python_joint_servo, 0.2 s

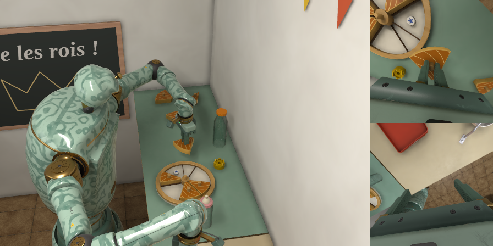R joints 107 63 -78 89 -138 134 157, 522 -409 251, 0 0 -100, 0 -100 0, 110. L joints 89 68 -84 127 -132 107 60, 412 293 112, 0 1 -100, -58 81 0, 14. Torso joints 242. Base. Camera 602 -1085 1293, -11 78 -61, 99 14 1
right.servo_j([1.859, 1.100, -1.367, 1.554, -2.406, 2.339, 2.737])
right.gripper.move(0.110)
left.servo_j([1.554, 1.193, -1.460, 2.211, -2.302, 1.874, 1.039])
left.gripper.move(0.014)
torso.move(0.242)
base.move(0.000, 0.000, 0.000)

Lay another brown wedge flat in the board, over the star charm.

left.servo_j([1.581, 1.144, -1.493, 2.242, -2.305, 1.871, 0.790])
left.gripper.move(0.000)
